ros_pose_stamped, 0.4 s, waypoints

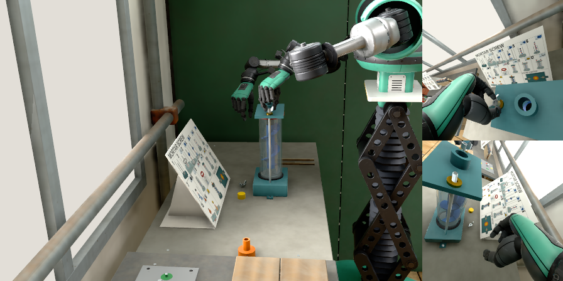R 521 -101 252, -9 3 -100, 36 93 0, 17, tips 15 24 125, 16 69 126, 6 43 75, -10 40 66, -21 39 59. L 400 105 346, 0 0 -100, -80 -59 0, 9, tips 15 -30 125, 16 -62 126, 6 -45 63, -10 -43 56, -22 -41 51. Base. Camera 165 1783 795, 25 -91 -32, -97 -25 -5
right_pose: {position: {x: 0.5210, y: -0.1010, z: 0.2518}, orientation: {x: -0.181, y: -0.982, z: -0.008, w: 0.048}}
right_gripper: {position: 0.0167}
right_thumb: {thumb_x: 0.0152, thumb_y: 0.0243, thumb_z: 0.1246}
right_index: {index_x: 0.0156, index_y: 0.0688, index_z: 0.1257}
right_middle: {middle_x: 0.0062, middle_y: 0.0434, middle_z: 0.0745}
right_ring: {ring_x: -0.0098, ring_y: 0.0400, ring_z: 0.0659}
right_little: {little_x: -0.0215, little_y: 0.0392, little_z: 0.0595}
left_pose: {position: {x: 0.3995, y: 0.1048, z: 0.3461}, orientation: {x: -0.893, y: 0.450, z: -0.001, w: 0.001}}
left_gripper: {position: 0.0087}
left_thumb: {thumb_x: 0.0154, thumb_y: -0.0297, thumb_z: 0.1246}
left_index: {index_x: 0.0161, index_y: -0.0620, index_z: 0.1258}
left_middle: {middle_x: 0.0064, middle_y: -0.0449, middle_z: 0.0628}
left_ring: {ring_x: -0.0101, ring_y: -0.0431, ring_z: 0.0559}
left_little: {little_x: -0.0219, little_y: -0.0413, little_z: 0.0511}
base: {forward: 0.0000, left: 0.0000, turn_left: 0.000}

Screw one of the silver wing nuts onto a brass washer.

right_pose: {position: {x: 0.5207, y: -0.1009, z: 0.2520}, orientation: {x: -0.181, y: -0.982, z: -0.008, w: 0.048}}
right_gripper: {position: 0.0164}
right_thumb: {thumb_x: 0.0153, thumb_y: 0.0244, thumb_z: 0.1247}
right_index: {index_x: 0.0154, index_y: 0.0690, index_z: 0.1257}
right_middle: {middle_x: 0.0063, middle_y: 0.0434, middle_z: 0.0740}
right_ring: {ring_x: -0.0097, ring_y: 0.0401, ring_z: 0.0652}
right_little: {little_x: -0.0210, little_y: 0.0394, little_z: 0.0587}
left_pose: {position: {x: 0.3990, y: 0.0893, z: 0.3515}, orientation: {x: -0.893, y: 0.450, z: -0.002, w: -0.003}}
left_gripper: {position: 0.0234}
left_thumb: {thumb_x: 0.0154, thumb_y: -0.0199, thumb_z: 0.1246}
left_index: {index_x: 0.0154, index_y: -0.0733, index_z: 0.1258}
left_middle: {middle_x: 0.0064, middle_y: -0.0437, middle_z: 0.0731}
left_ring: {ring_x: -0.0099, ring_y: -0.0389, ring_z: 0.0628}
left_little: {little_x: -0.0208, little_y: -0.0391, little_z: 0.0562}
